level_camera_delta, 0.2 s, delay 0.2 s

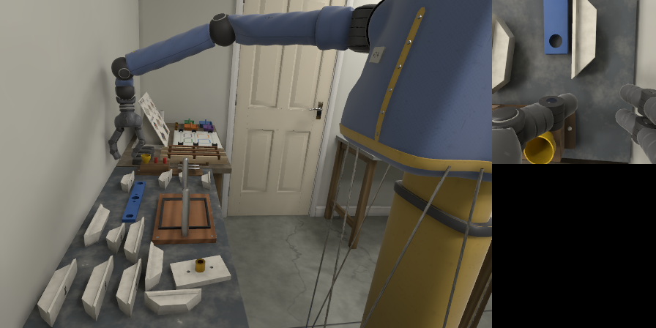R -451 440 1285, 14 97 -19, -98 11 -13, 45, tips 0 -7 175, 15 60 178, -15 60 178. Camera 551, 3 33 94, 100 -9 0

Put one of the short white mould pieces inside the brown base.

R534492488512501500512t500472502i500482500m500482500
